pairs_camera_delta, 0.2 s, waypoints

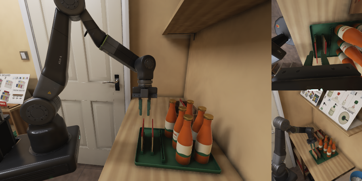R 41 104 575, -1 100 7, 99 2 -12, 24. Base. Camera 414, -1 -96 -29

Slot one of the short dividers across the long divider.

position x=-6 y=+10 z=-4 rotation rx=-1.5 ry=-0.2 rz=+0.4 | base forward=+0 left=+0 turn_left=+0.0
